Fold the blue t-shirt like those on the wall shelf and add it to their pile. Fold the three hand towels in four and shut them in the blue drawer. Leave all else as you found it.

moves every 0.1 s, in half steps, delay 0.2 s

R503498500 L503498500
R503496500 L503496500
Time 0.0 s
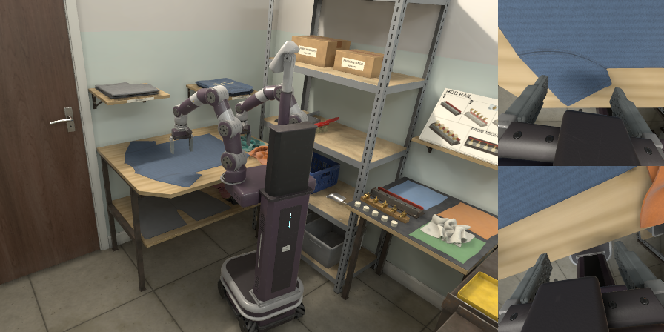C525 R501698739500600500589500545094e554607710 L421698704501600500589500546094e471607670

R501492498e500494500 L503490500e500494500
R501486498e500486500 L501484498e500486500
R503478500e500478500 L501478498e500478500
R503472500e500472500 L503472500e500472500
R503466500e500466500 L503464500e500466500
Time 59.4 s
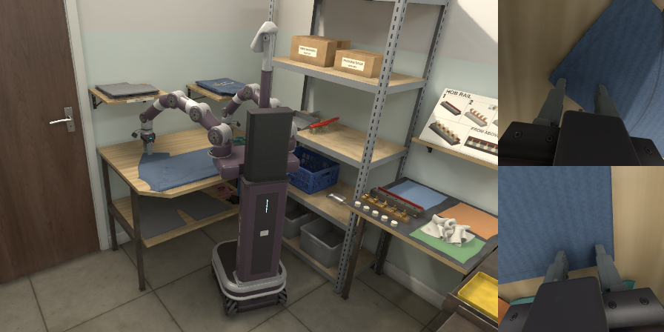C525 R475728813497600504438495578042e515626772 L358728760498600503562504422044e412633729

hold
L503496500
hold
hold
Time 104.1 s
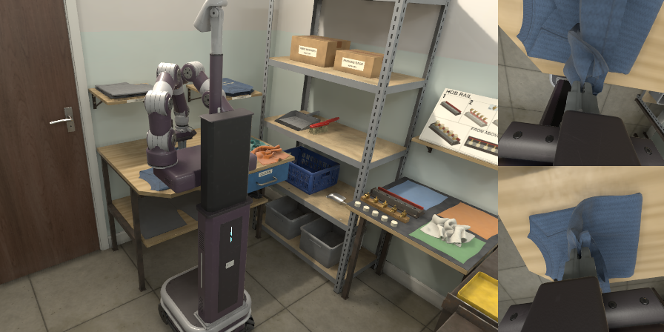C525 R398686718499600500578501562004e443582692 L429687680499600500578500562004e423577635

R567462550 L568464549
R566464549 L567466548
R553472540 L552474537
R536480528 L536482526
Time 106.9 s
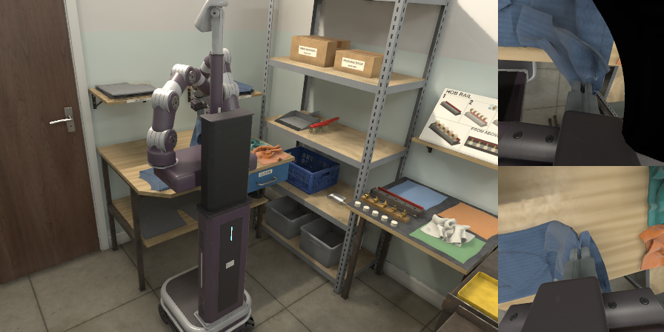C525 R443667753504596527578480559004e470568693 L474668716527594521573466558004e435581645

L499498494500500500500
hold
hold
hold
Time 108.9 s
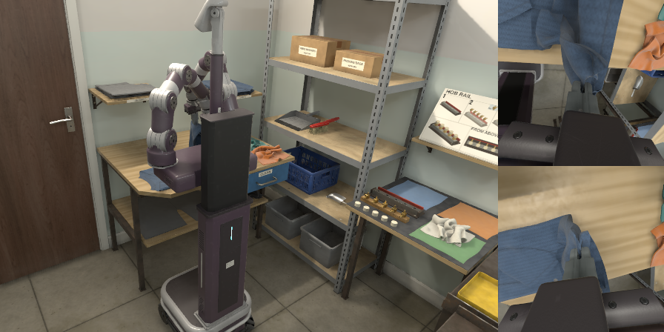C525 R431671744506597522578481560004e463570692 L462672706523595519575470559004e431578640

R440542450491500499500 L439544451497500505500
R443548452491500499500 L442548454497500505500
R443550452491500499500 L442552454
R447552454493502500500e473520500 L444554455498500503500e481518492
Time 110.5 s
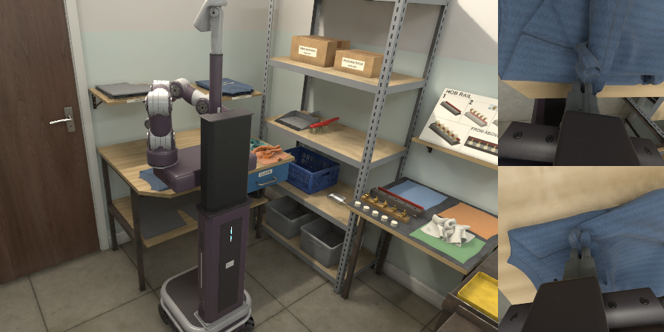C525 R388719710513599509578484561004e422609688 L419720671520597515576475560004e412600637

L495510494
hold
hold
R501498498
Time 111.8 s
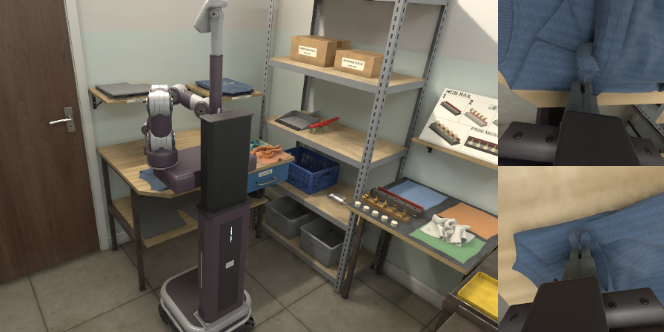C525 R386723708512599509578485561004e420613688 L417724670520597515576475560004e411602638

R513460509 L514460508
R520440514499500502500 L521442512499500502500
R524430517499500502500 L527432514498500503500
R525424520 L530424517
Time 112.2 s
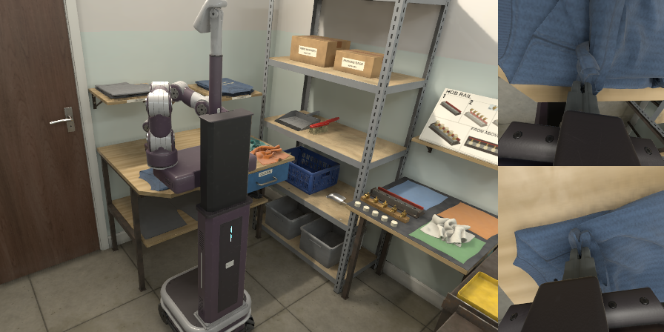C525 R388716710511599509578486561004e424606688 L419717671518597515576476560004e413595638

R526422521499500502500 L530424517498500503500
R530424524 L533426519
R533426526e524468505 L535428523496500502500e522434518
R537432527498500499500e541452507 L539432525e522442513
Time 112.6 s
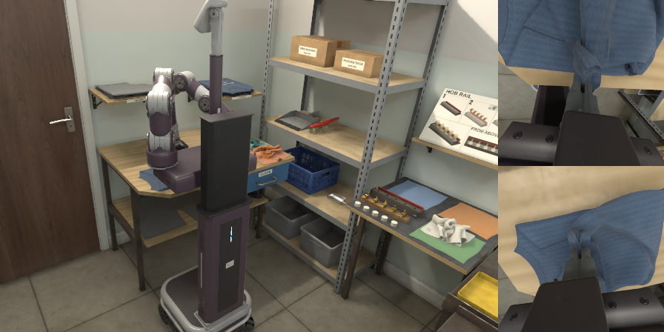C525 R393700715509599508578488562004e432594690 L425701676516598514577479561004e417580640

R542434530499500502500e524468505 L542438527496500502500e522456501
R544436531499500502500 L544438531
R546440533499500502500 L545442530499500502500
R549444535 L549444535499500502500
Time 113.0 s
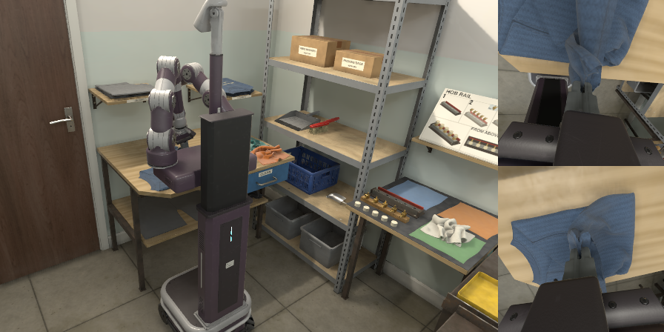C525 R401687721508599507578489562004e441584691 L433688682514598512577481561004e422570640

R552452537 L554450538
R556460542 L557460541
R557466543 L559466542
R548474537 L549474535
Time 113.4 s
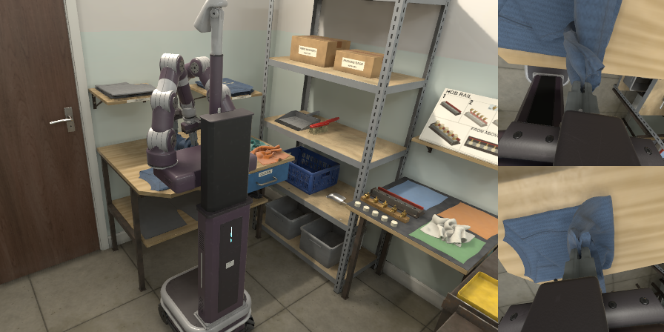C525 R412677729508600506578490562004e451577693 L444677690513599511577483561004e426568638

R534482524 L534482524
R516490512 L516490509
L504496501
L500498497
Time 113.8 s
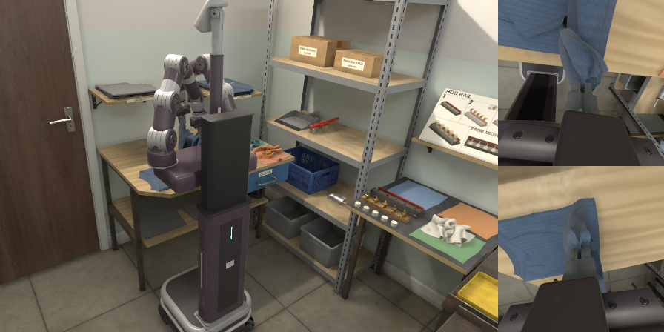C525 R419673735508599506578490562004e456575694 L451674696513599511577483561004e429569640

R500498497
hold
hold
hold
hold
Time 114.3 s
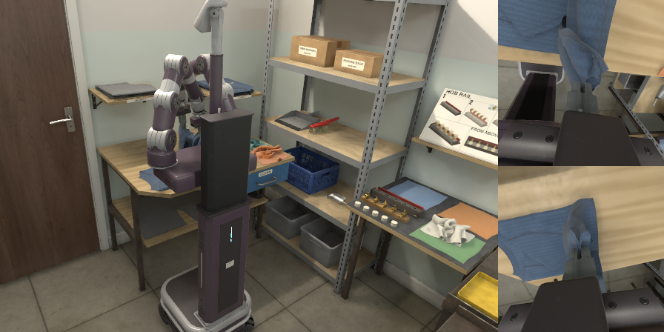C525 R419673736508599506578490562004e456575694 L451674696513598512577482561004e429569640

hold
L500498497 B500497500
B500487500
B500474500
L508500503499500502500 B500461500
B500450500
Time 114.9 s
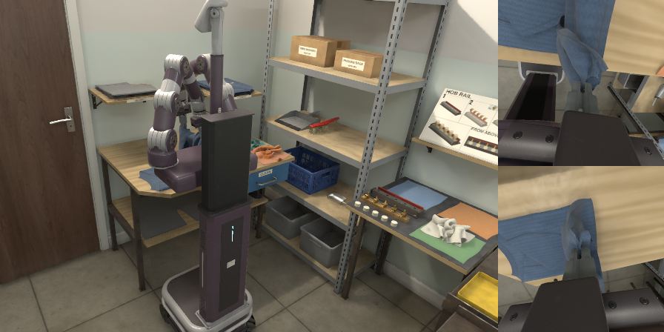C525 R422673738509599507578489562004e460575697 L454673698514598512577482561004e433569643

L508500503 B499442500
B499437500
B500437500
B500440500
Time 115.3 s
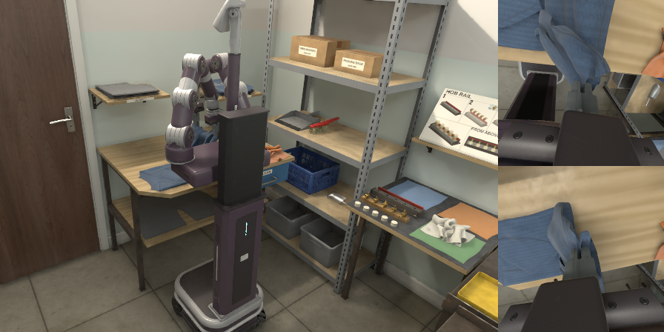C525 R441673753508599506578490562004e478575712 L473674714513599511577483561004e452569657

B499446500
B499456500
B500467500
B500481500
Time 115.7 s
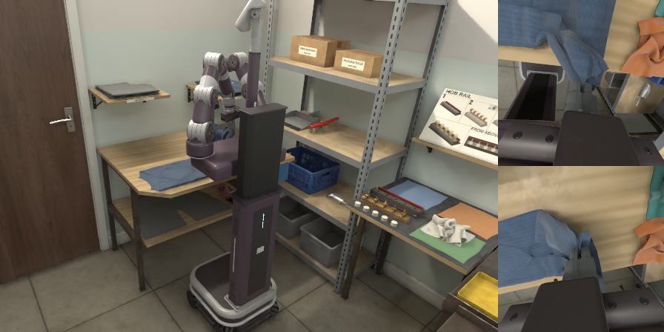C525 R460673768508600506578490562004e496575726 L492674728513599511577483561004e469569671

hold
hold
hold
hold
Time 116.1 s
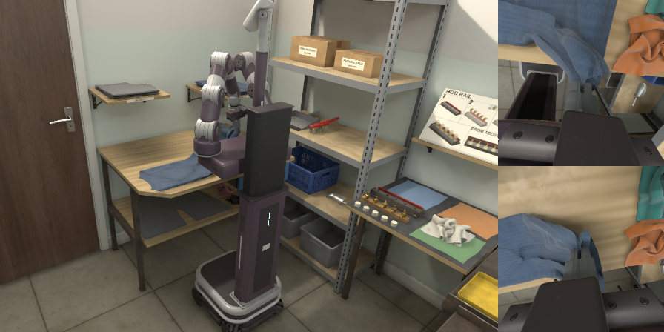C525 R463673770508599506578490562004e500575729 L494673731513598511577483561004e473569674

hold
hold
hold
hold
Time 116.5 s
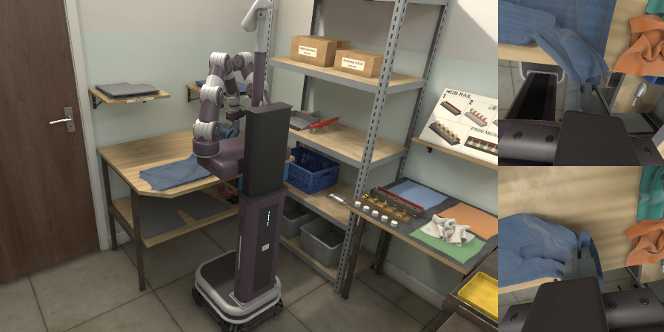C525 R463673770508599506578490562004e500575729 L495674731513599511577483561004e473569675

hold
hold
hold
hold
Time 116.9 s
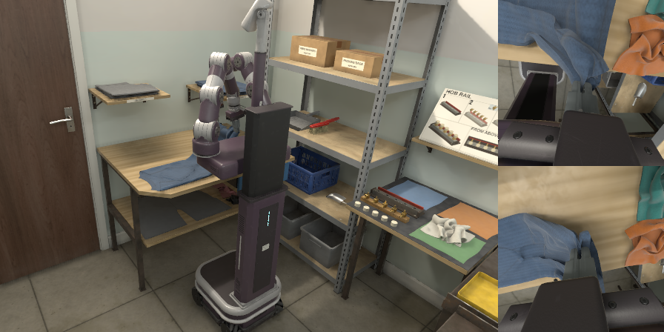C525 R463673770508599506578490562004e500575729 L495674731513598511577483561004e473569674

hold
R500498497 B500499500
R498498496 L496498495 B499498501
R495498497 L493498495 B498496502
R492498494500502500500 L490498493500502500500 B498493503
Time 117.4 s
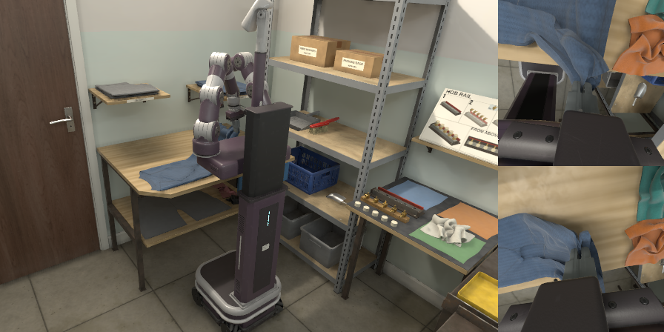C525 R463673770508599507578490562004e500575729 L495674731513598511577483561004e473569674

R490498493 L489500492 B498491504
R487498493 L486500492 B497490505
R485498494500502500500 L483500490500502500500 B496488505
R484498491 L481498489 B496487506
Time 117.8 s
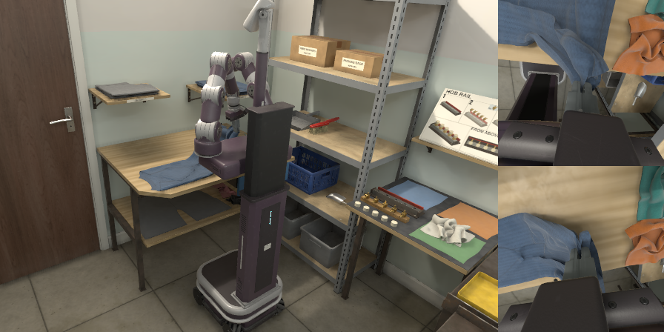C525 R462673770508599506578490562004e501576730 L494674731513598511577483561004e475569675

R484498491502504501500 L481498489500502500500 B495486506
R481498492 L478498489499502502500 B495485507
R481498492 L477498488499504502500 B495484507
R481498492499502502500 L477498488 B495484507
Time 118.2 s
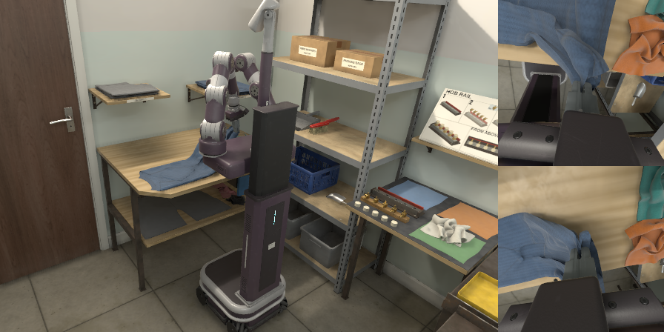C525 R462673770508599507578489562004e503577732 L494674730514598511577482561004e478568675

R481498492499504502500 L477500488502502501500 B495485507
R483498490500504500500 L479500488502502501500 B496485507
R483498490 L479498488500502500500 B496486506
R483498493500502500500 L481498489500502500500 B496487505
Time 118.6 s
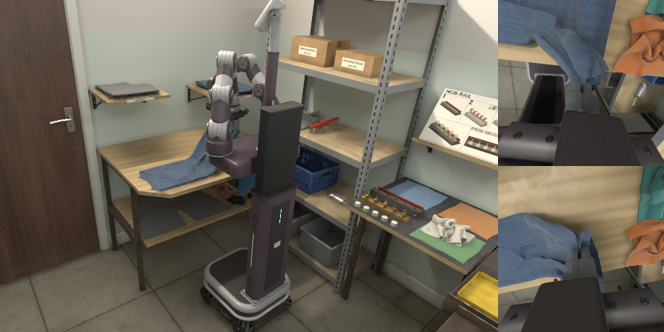C525 R462673770508600506578490562004e506578734 L494674731513598512577483561004e482567675

R486498492 L483498490499502502500 B496489505
R489498492502502501500 L486498492499502502500 B497490505
R490498493 L487498493500502500500 B497492504
R493498495 L490500493 B498493503
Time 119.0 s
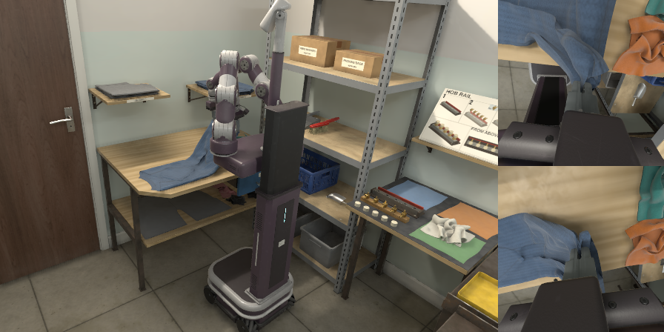C525 R462673770508599506578490562004e508579735 L494673730513599511577483562004e485567675

R495498497
L500498497 B500498501
hold
hold
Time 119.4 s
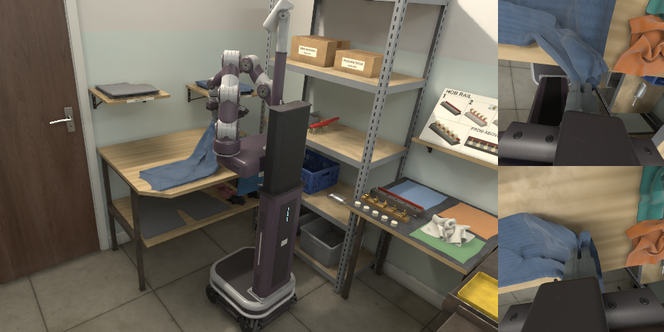C525 R462673770508599507577490562004e508580736 L495674731513599511577483562004e486566675

hold
hold
hold
hold
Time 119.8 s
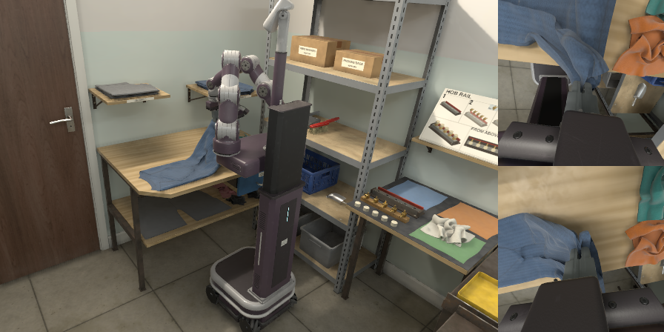C525 R462673770508599507577490562004e508579736 L494673731513598511577483562004e486566675

R511512505 L510512507
R523526512 L521528515501500498500
R536542518501500498500 L533542526502500497500
R544550524 L540552533502500497500
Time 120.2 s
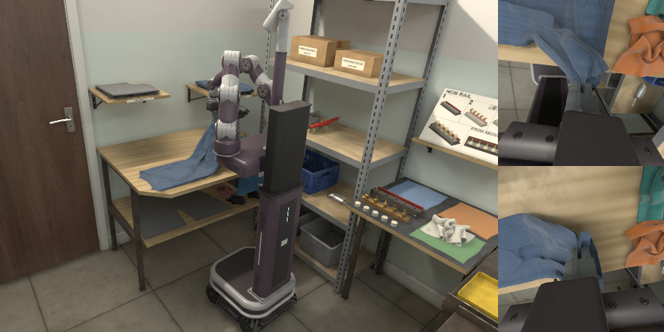C525 R464676771508599507577490562004e509580737 L496676732513598511577482562004e487568679

R547556527502502497500 L543558536502502497500
R545556527 L543560533503502495500
R541560525504500498500 L542560530
R539562525 L539562528505500496500
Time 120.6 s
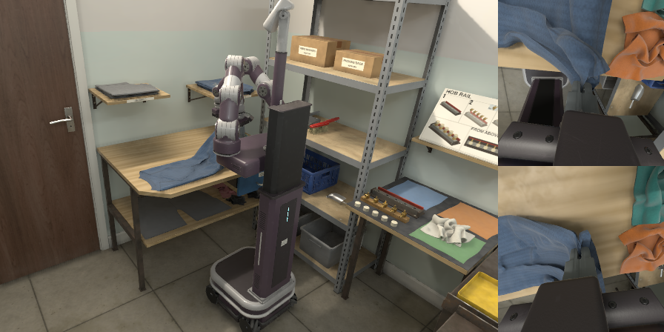C525 R473688777510599507578488562004e508583742 L504689740516598512577480561004e491576691

R537562524 L537564527505500496500
R534562524503500500500 L536564526503500495500
R534566524 L534566524
R531566522 L531566522504500498500
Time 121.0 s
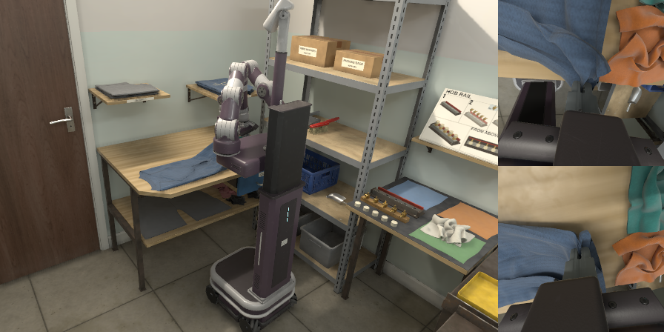C525 R481701783510599508578487562004e507590749 L512702746518597514576477560004e496587701

R526568519503500500500 L529568521
R523566516 L526566519
R518552513 L520554514
R513536509 L513536509
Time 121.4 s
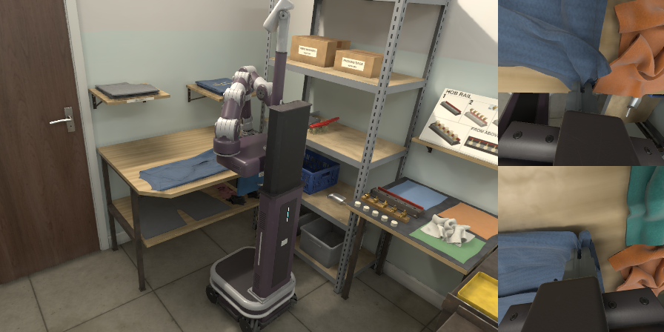C525 R487716788511599509577486562004e506599757 L518717750518597515576477560004e501599709

R508518503 L507518505
R501504498
hold
hold
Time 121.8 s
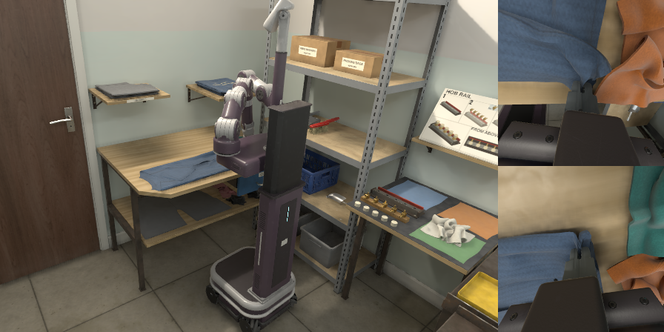C525 R489721789511599509577486562004e505603759 L520723752518597515576476560004e502604711

hold
hold
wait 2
R493480493 L494480491
R486458485498502499500 L486460485499500502500
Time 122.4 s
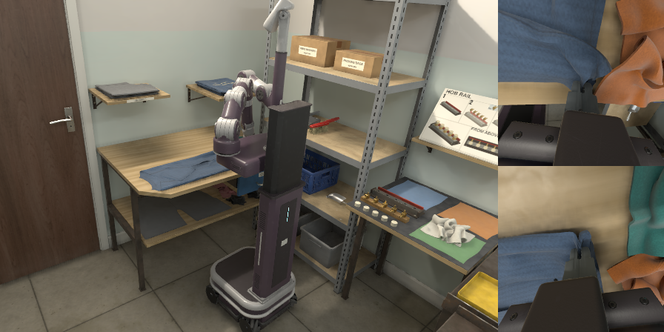C525 R489721789511599509577486562004e505603759 L520722752519597515576476560004e502604711

R478438479 L478438479498500503500
R474426474497500500500 L471428475496500502500
R469420471496500502500 L465422473495500504500
R468420470496500502500 L464422472495500507500
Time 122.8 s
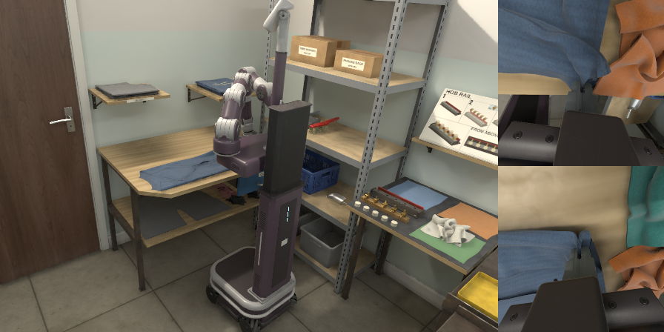C525 R485710786511599509578486561004e506595754 L516711749518597514577477560004e499594706

R465424470496500502500 L463424469494500508500
R460424469495500504500 L462426468493500507500
R457426467497500505500 L458428465493500507500
R457428464497500505500 L455430463493500510500
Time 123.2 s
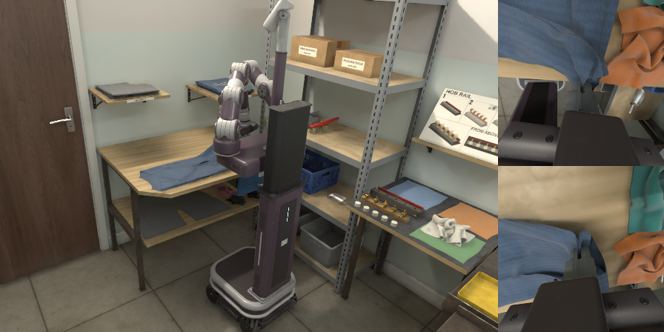C525 R477694780508599506578489562004e509586746 L508695743514598511577482561004e494581697

R454432462495500504500 L452434461493500510500
R453438459495500504500 L452438461493498510500
R460452467497500505500 L460452467493498507500
R473468476 L472466477494500505500
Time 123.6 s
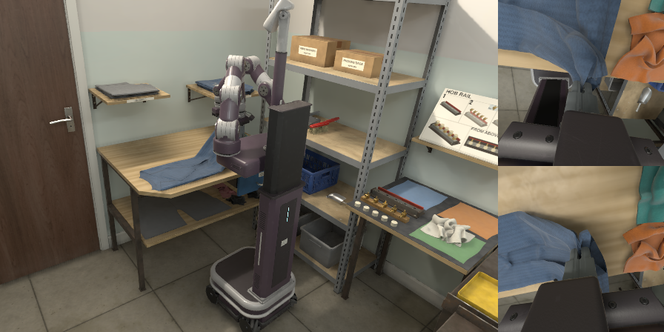C525 R468680772505600504578493562004e510580739 L499681735508599507578489562004e490572685

R485482490 L487482488
R495492497
L500498497
hold
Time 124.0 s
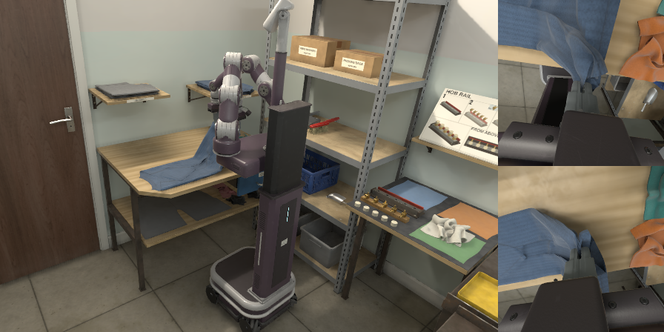C525 R464676769504600503578495562004e510579737 L495677732506600504578492562004e488569681

hold
hold
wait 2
R501498498499500502500 B500505500
B501517500
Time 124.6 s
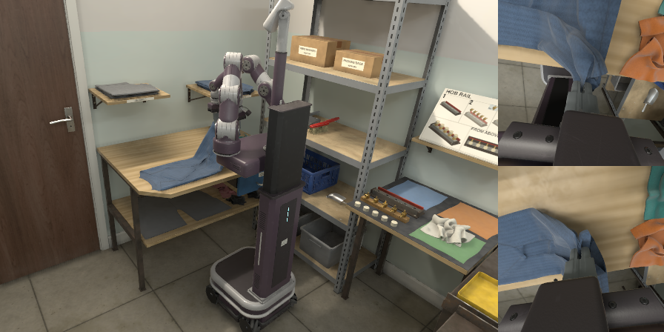C525 R464676769504600503578495562004e510579737 L495677732506600504578493562004e488569681

B503531499
B504544499
B504554499
B505560499
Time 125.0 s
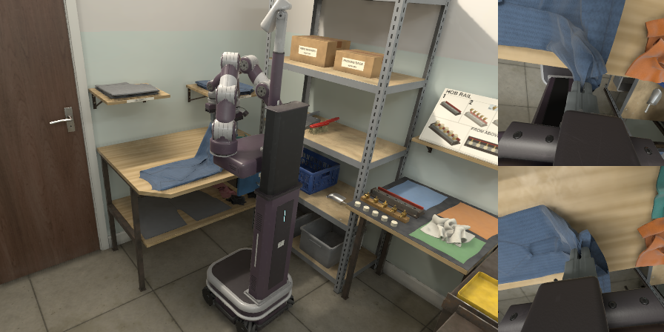C525 R456676763503600502578496562004e501579730 L487677726506600504578493562004e479569674

B505562498
B505562498
B505557499
B504548499
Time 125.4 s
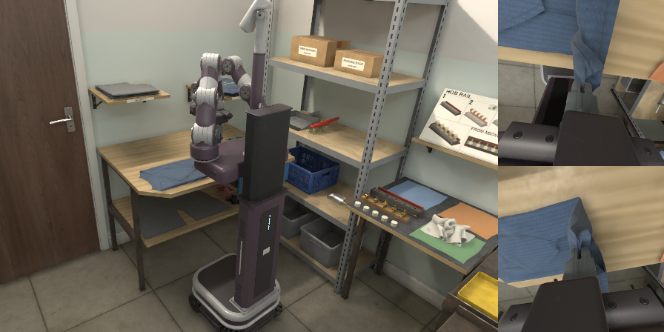C525 R435676747504600502579496562004e481579714 L466677709506600504579493561004e459569658

B503538499
B502525499
B501511500
hold
